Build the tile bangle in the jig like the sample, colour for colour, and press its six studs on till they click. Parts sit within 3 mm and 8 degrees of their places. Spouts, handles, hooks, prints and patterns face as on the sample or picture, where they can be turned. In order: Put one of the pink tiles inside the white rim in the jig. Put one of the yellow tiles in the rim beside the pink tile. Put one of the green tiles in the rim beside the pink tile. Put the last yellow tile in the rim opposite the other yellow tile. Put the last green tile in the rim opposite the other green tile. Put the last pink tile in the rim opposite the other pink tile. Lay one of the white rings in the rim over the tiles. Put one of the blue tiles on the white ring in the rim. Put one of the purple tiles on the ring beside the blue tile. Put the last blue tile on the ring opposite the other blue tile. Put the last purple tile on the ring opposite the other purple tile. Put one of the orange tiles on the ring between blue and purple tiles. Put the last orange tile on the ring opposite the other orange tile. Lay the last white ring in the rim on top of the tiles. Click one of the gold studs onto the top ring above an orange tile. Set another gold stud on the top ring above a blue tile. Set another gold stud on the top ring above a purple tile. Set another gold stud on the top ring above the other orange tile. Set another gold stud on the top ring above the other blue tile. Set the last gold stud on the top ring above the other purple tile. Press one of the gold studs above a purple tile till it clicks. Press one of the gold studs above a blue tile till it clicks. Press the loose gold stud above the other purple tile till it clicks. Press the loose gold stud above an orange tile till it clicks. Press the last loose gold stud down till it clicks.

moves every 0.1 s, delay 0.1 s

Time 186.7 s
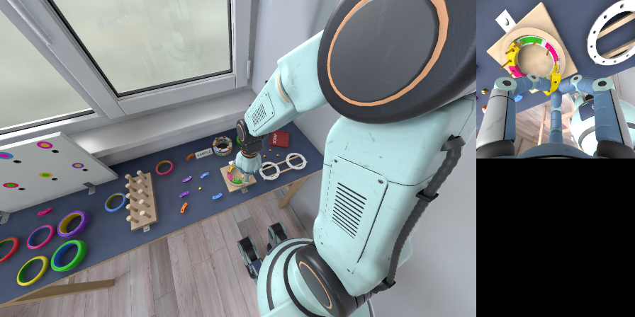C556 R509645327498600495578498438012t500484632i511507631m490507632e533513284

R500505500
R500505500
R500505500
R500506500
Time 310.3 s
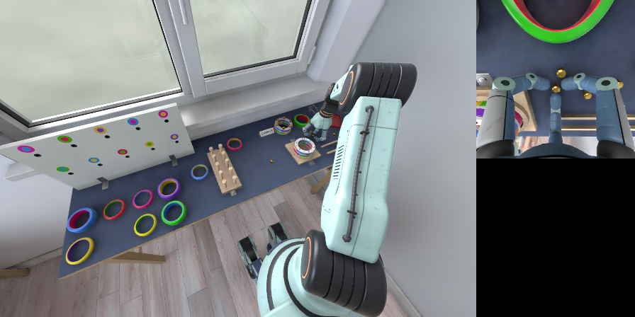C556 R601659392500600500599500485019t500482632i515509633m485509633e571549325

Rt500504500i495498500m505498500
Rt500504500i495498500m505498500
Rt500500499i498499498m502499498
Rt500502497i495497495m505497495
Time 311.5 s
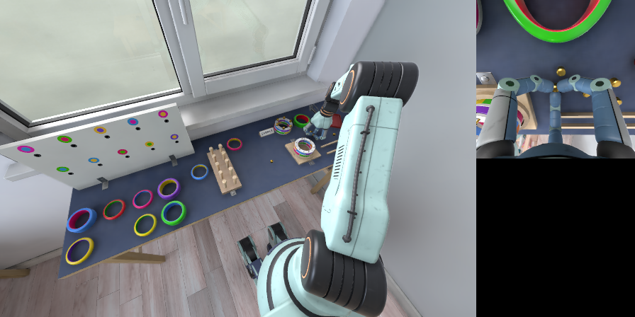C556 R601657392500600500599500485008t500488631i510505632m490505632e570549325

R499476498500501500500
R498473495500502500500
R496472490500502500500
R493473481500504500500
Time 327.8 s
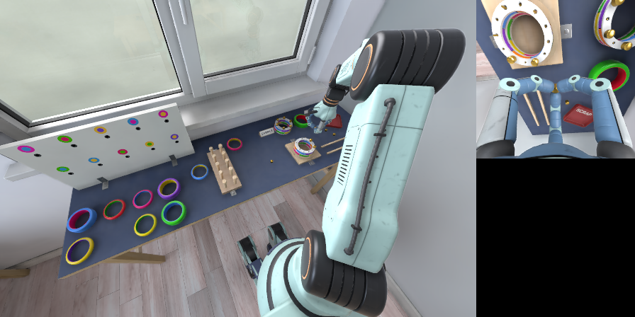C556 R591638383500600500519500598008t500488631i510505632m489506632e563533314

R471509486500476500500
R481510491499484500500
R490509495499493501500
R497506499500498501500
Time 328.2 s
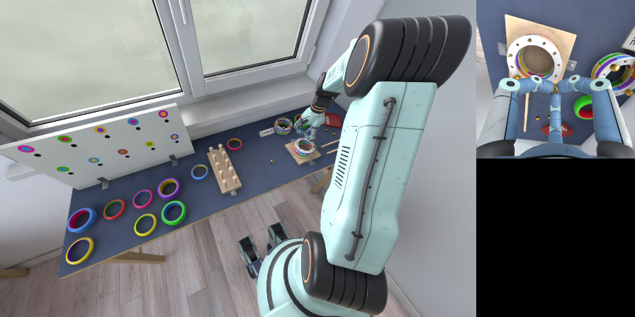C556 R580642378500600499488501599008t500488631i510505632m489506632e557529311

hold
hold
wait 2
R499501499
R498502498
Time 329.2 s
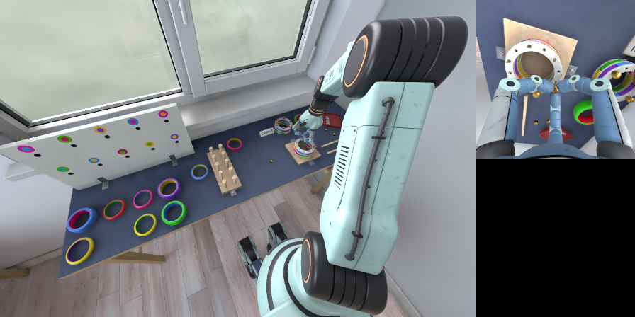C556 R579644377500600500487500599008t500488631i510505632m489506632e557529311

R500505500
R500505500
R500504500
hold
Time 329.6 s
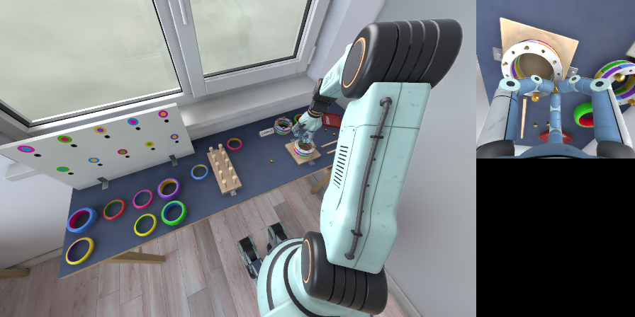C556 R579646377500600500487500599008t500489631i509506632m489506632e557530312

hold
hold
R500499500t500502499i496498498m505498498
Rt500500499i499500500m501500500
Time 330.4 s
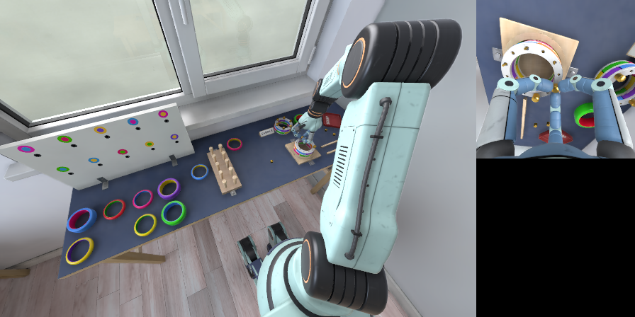C556 R579646377500600500487500599012t500486632i511507632m487507633e557530312

R516486505500488500500t500498500m499501500
R530488510500479501500t500498501i502501501
R540492514500472500500
R544496516500468500500
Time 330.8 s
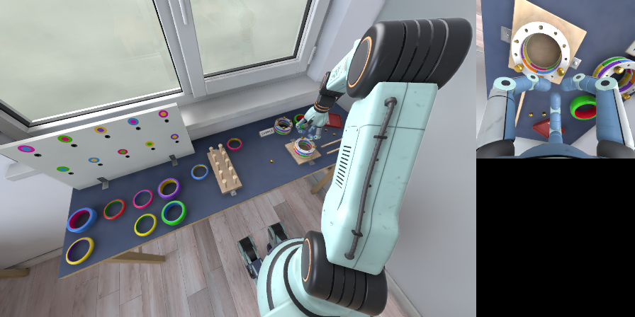C556 R586640379500600500470500595019t500483632i515509632m484508632e560530312

R548498517500465500500
R550500517501464500500
R549503517501464500500
R547505516501466499500
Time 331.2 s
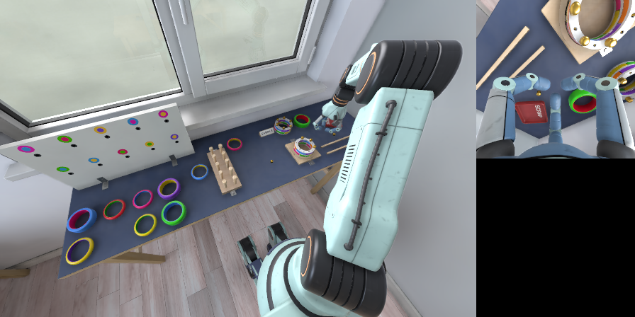C556 R606639386500600500427500569020t500482633i515509633m484509632e571538317

R542510514501469499500
R535516512500474500500
R526521509500481500500
R518524507501487499500
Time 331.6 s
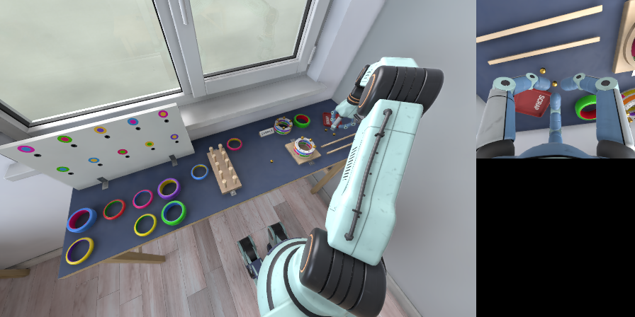C556 R625643392500600499404500529020t500482633i515509633m484509632e582552323

R509521504501493499500
R503515501
R500507500
hold
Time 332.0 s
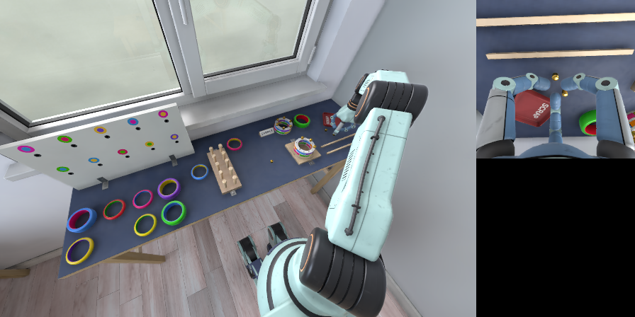C556 R630652394500600500401500516020t500482633i515509633m484509632e586560325

R500500500
hold
hold
R500504500
R500509499
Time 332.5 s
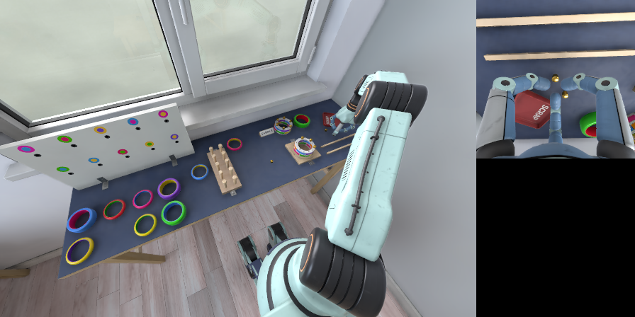C556 R630653394501600500401501516020t500482633i515509633m484509632e586560325

R500511499
R500510499
R500509500
R500508500
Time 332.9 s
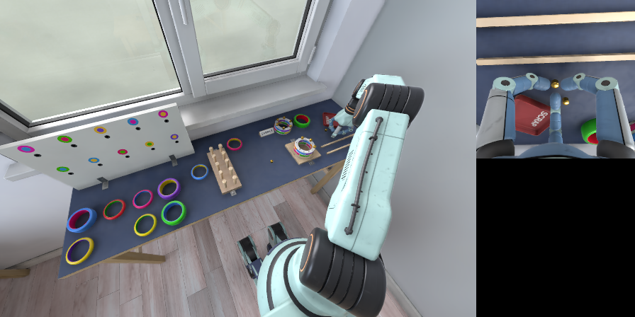C556 R630657394500600500401501516020t500482633i515509633m484509632e586561326

hold
hold
hold
Rt500505500i496497500m504498500
hold
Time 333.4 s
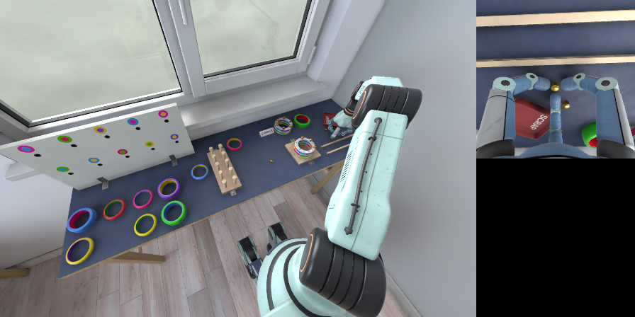C556 R630659394501600500401501516020t500482633i515509633m484509632e587562326

Rt500505500i496497500m504498500
Rt500504500i495498500m504498500
Rt500504500i495498500m504498500
Rt500500499i498499499m501499499
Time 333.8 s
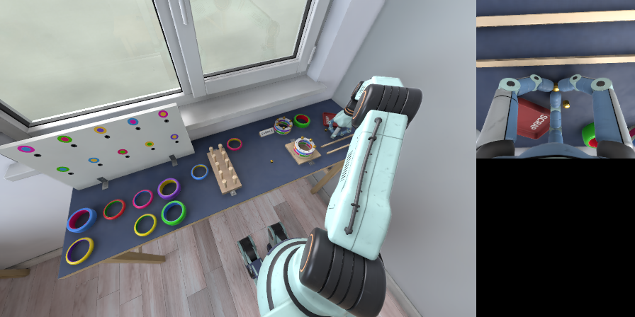C556 R630659394501600500401501516009t500488633i511506633m489506633e587562326

Rt500502497i496497495m504498496
Rt500505496i492495493m508496494
Rt500506496i492495493m509496494
Rt500504498i494497496m507496496
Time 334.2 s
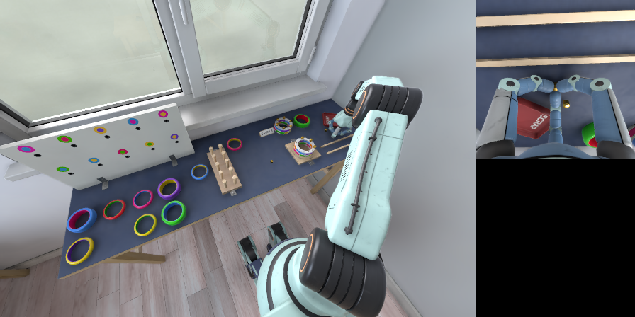C556 R630659394501600500401501516007t500488632i510505632m489506632e587562326

Rt500505497i493497495m507496495
Rm507495495
Ri493496495
R501498500
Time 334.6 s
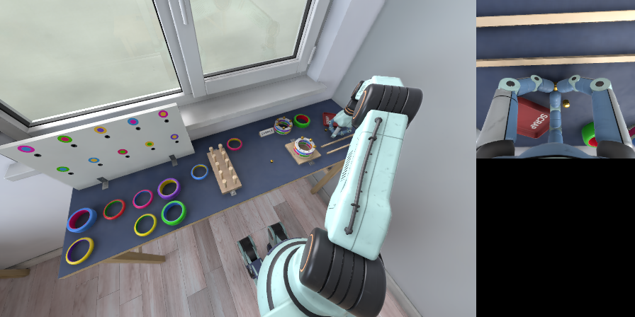C556 R630658394501600500401501516007t500488632i509506631m489505632e587562326

R501492500
R500484500
R498478500
R495474498
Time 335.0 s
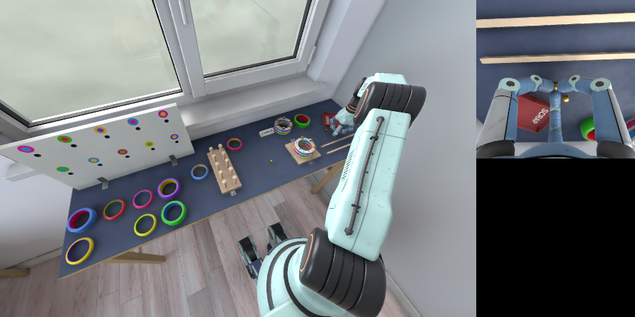C556 R630654394501600500401501516007t500488632i510506632m490505632e586561326

R490473496
R483473494500502500500
R475476491500503500500
R468482488500503500500
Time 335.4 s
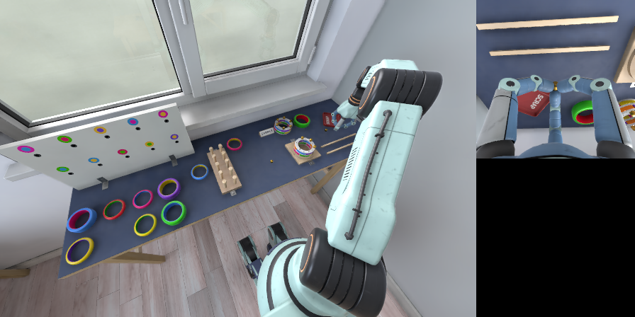C556 R624642392501600500402501518007t500488632i510506632m490505632e582551323

R461488485499504500500
R457493483499505500500
R453497482500505501500
R451499481500505501500
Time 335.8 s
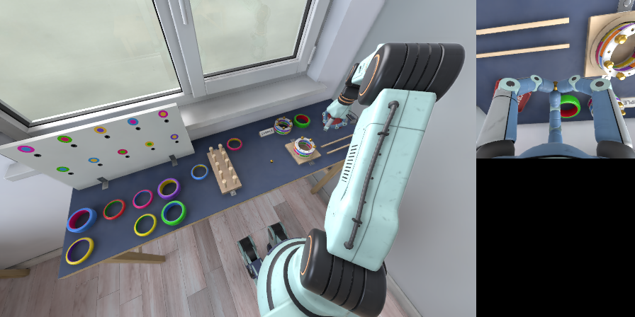C556 R607638385501600500403501525007t500488632i510506632m490505632e572538317

R451500481499505500500t500506496i494494495m508497495
R453501481499505500500
R455502482499505501500
R460504484500504501500
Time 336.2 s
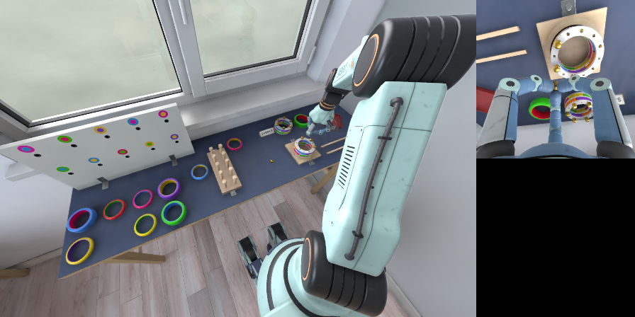C556 R586638377501600500405501532007t500488632i510505632m490505632e560528310

R465507487500504500500
R474509490
R485510494499501501500
R494507498
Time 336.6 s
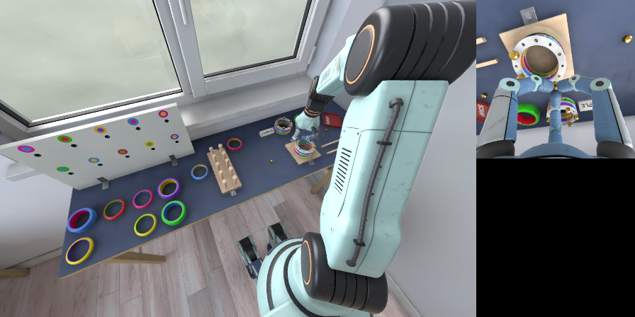C556 R572641372501600500407501536007t500488632i510505632m490505632e553525306

R498503499500501500500
hold
R500500500
hold
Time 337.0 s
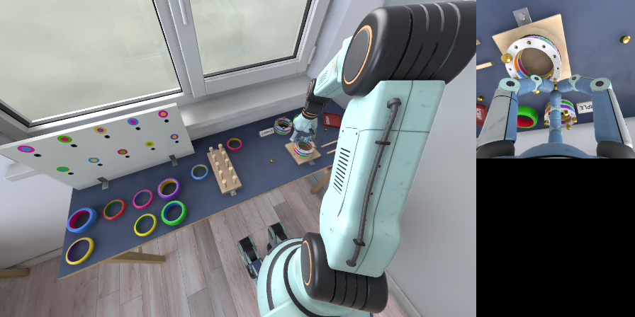C556 R571642372501600500407501537007t500488632i510505632m490505632e553525307

hold
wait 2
R501501499500500501500
R501502499
R501504499
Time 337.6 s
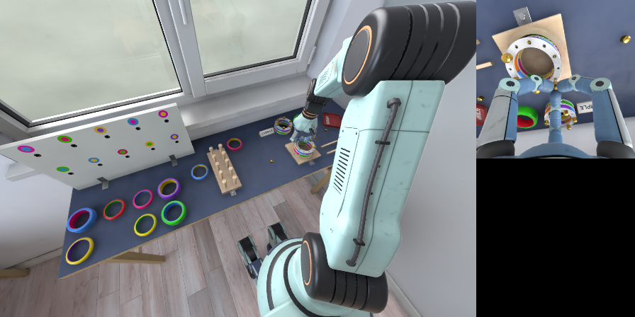C556 R571643372500600500407500537007t500488632i510505632m490505632e553525307

R500505499
R500506500m506496495
R500505500
R500503501
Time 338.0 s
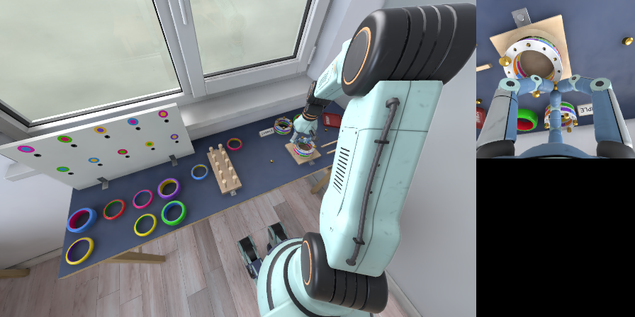C556 R571645371500600500407500537007t500488632i510505632m490505632e553526308

hold
hold
R500500500t500505497i495496497m505497497
R500499500t500502499i498498499m502499499
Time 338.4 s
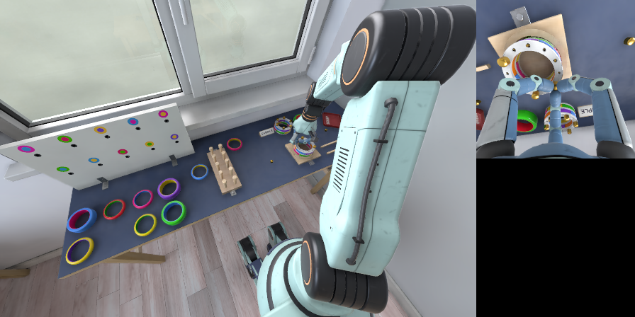C556 R571645371500600500407500537007t500488632i510505632m490505632e553526308

Rt500499500i501501500m499501500
R500498500t500496500i503502500m497502500
R499494499t500494500i505503500m495503500
R496490497500499500500i505503500m495503500
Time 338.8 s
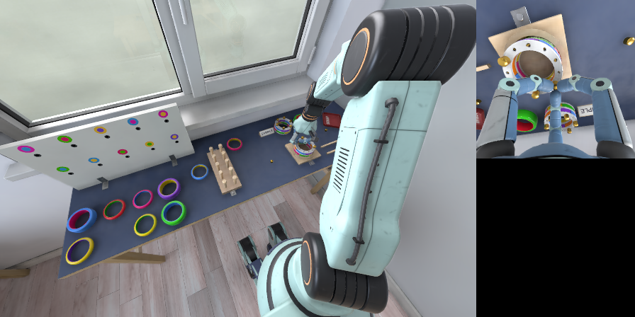C556 R571645371500600500407500537009t500487632i511506632m490506632e553526308

R486488491
R475488485500498500500m498501500
R466492479500497500500m499501501
R463497476499497500500
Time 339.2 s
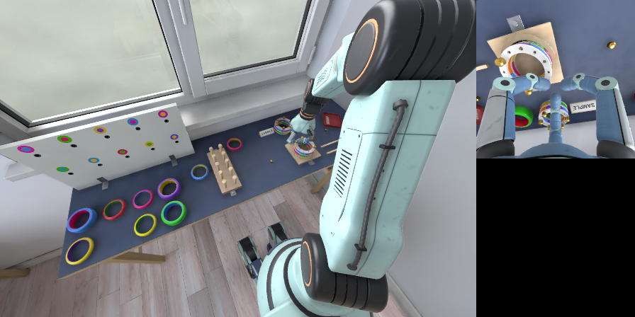C556 R565640367500600500406500535020t500482632i516508632m485509632e550522303

R463501476499497500500
R465506477500497500500
R469512480500497500500
R475518484
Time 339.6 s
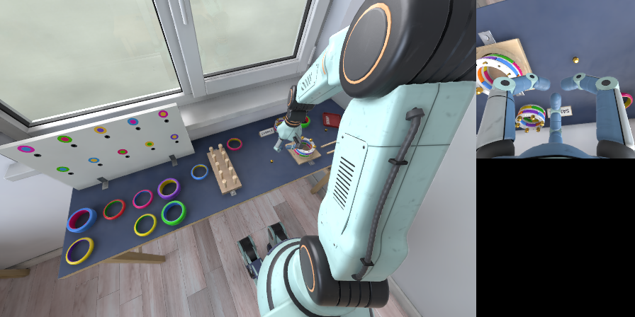C556 R549640357501600500405500531020t500482632i516509632m484509632e544517295

R483522489499499500500
R490524493
R495519497
R498513499
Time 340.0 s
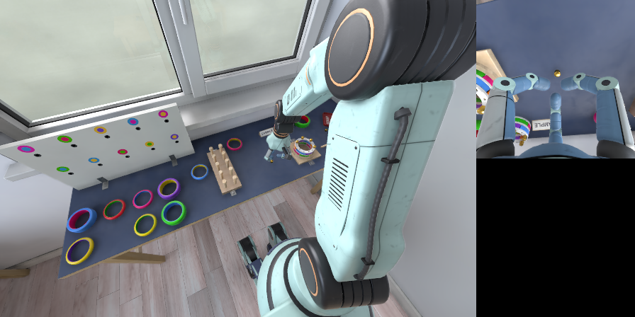C556 R541649352501600500404501529020t500482632i516509632m484509633e541519298

hold
R500502500
hold
hold
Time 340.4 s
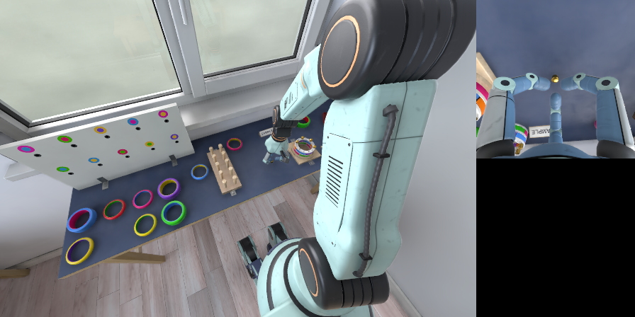C556 R540653352501600500404501529020t500482632i516509632m484509633e540521300

hold
R500504500
R501509500
R501511499
R500511500
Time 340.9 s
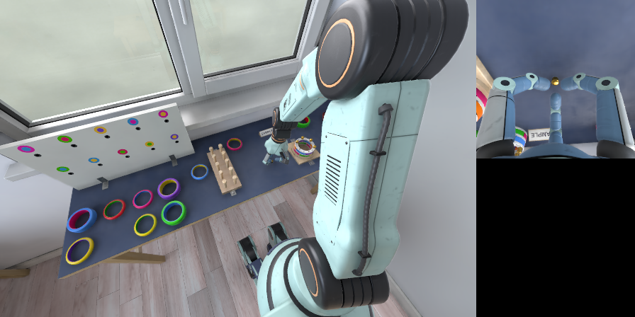C556 R541656352501600499404501529020t500482632i516509632m484509633e540522302

R500509500
R500507500
hold
R500501500
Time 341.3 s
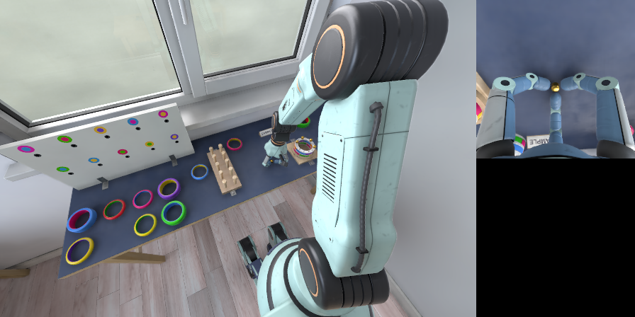C556 R541659352501600499404501529020t500482632i516509632m484509633e540524305

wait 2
Rt500505500i496498500m504497500
hold
Rt500505500m504497500
Rt500504500i496498500m505498500
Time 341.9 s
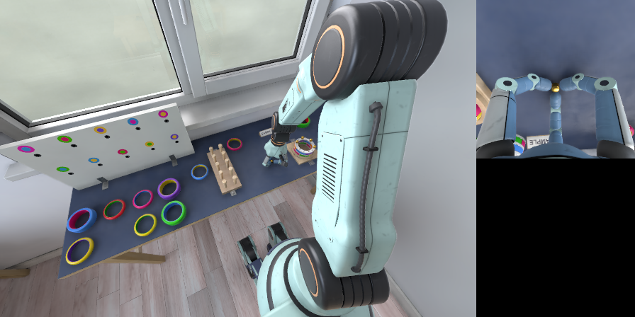C556 R541659352501600500404501529014t500485632i513507632m487507633e540524305

Rt500504500i496498500m505498500
Rt500499500i499500500m501500499
Rt500501498i496498497m504498496
Rt500504496i493496494m507496493
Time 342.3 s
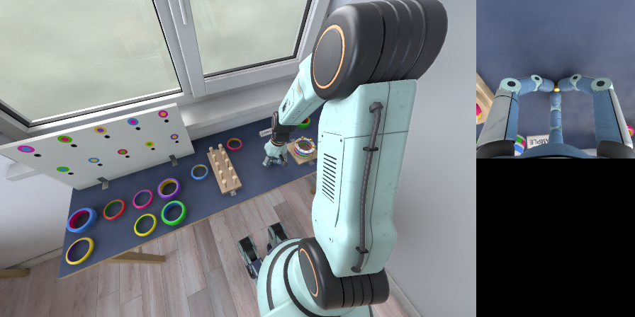C556 R541659352501600500404501529009t500488633i512506633m489506634e540524305

Rt500506495i492496493m509495493
Rt500505497m508495495
Ri493497496
hold
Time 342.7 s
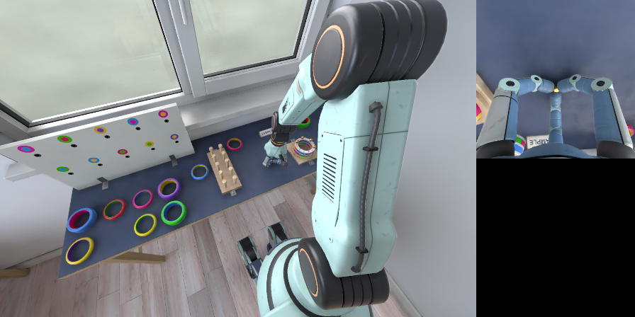C556 R541659352501600500404501529008t500488631i511505631m490506632e540524305

hold
R500495500i493496495
R500488500
R500482500500499500500
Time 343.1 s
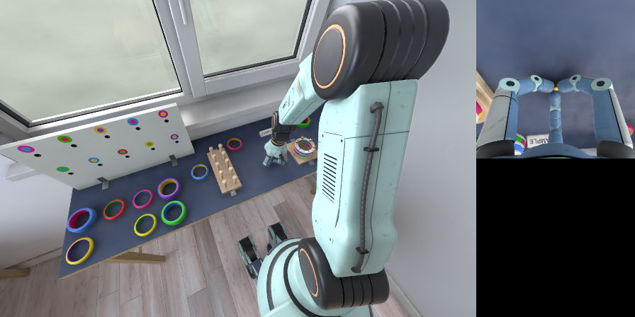C556 R541658352501600500404501529007t500488632i511506631m490505632e540523304

R501478500500498500500
R504476502500497500500
R507474503500494500500
R514474504500488500500
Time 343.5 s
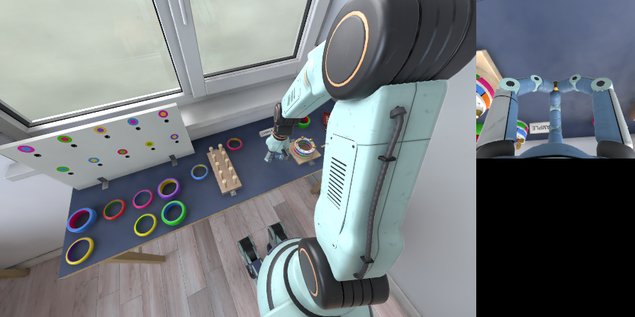C556 R541649352501600500404501527007t500488632i511506631m490505632e541519298

R521476506500481500500
R530482510500474500500
R537489512500468500500
R540496513500465500500
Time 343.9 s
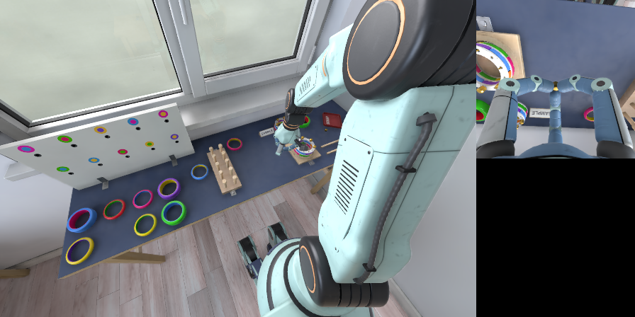C556 R551639355501600500400501499007t500488632i511506631m490505632e544516293

R540501513500464500500
R535506511500468500500
R529509509500474500500
R519510506501483499500
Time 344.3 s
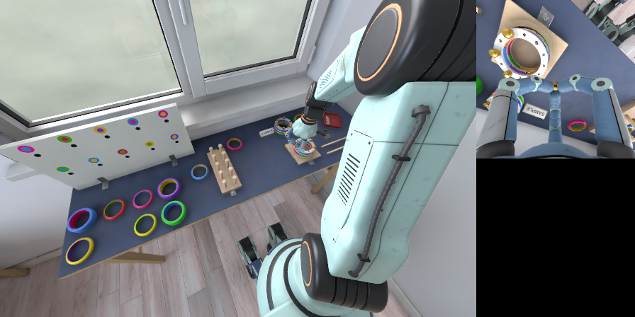C556 R567639360500600500413500451007t500488632i511506631m490505632e550518298

R508510503501492499500
R502506501
hold
hold
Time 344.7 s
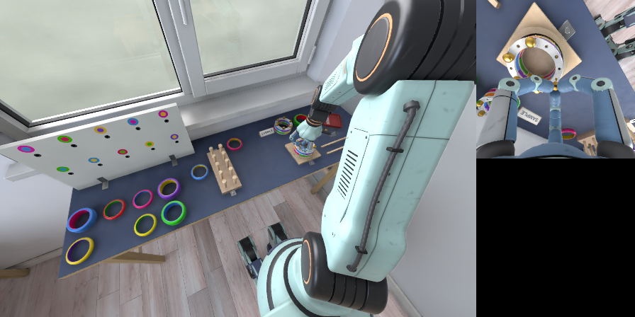C556 R572643362500600500422500437007t500488632i511506631m490505632e552521301

hold
hold
R500501500
R501502499
R501503499499500501500
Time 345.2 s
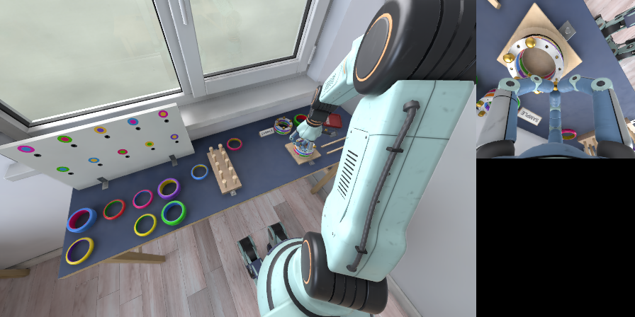C556 R573643362501600501422501437007t500488632i511506631m490505632e552521301

R501504499
R501505500
R500505500
R500504500
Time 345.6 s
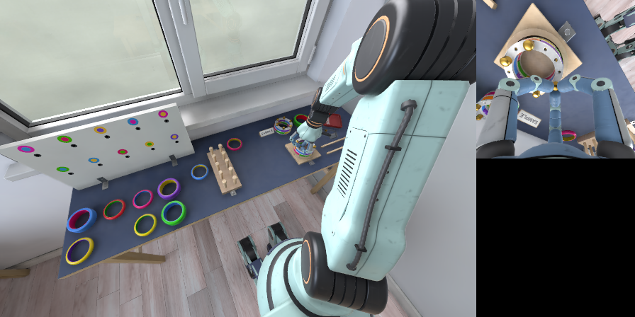C556 R573645361500600500422499437007t500488632i511506631m490505632e553521302

Ri493495495m507497495
R500501500
hold
hold
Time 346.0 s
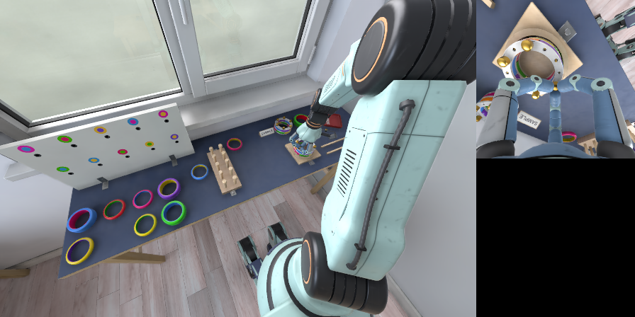C556 R573645361500600500422500437007t500488632i511505631m490505632e553522303

Rt500503499i497497498m503498498
R500499500t500500499i499500500m501500500
Rt500498500i502501500m498501500
R500498500t500495500i504503500m496502500
R502493501500502500500t500495500m494503500
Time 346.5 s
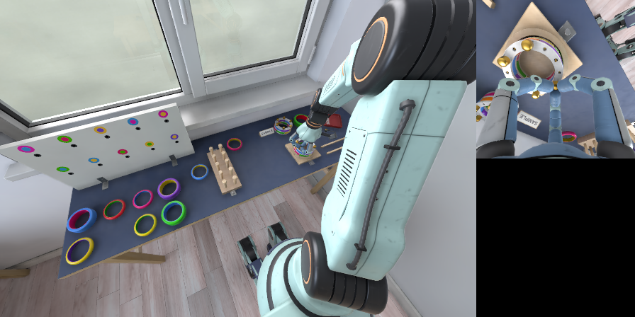C556 R573645361500600500422500437008t500488631i511505632m490505632e553522303

R505488504500506500500t500496501m495503501
R511488510500517500500i502502501
R518490516500528499500
R523493520500535499500t500499500m499501500
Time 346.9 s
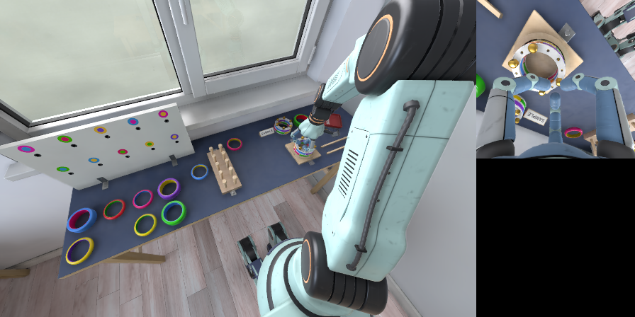C556 R575641363500600500415500447019t500482632i515508632m485508632e554521302

R526497522500539500500
R527499523500540500500
R527500524500541499500
R527500524500542499500
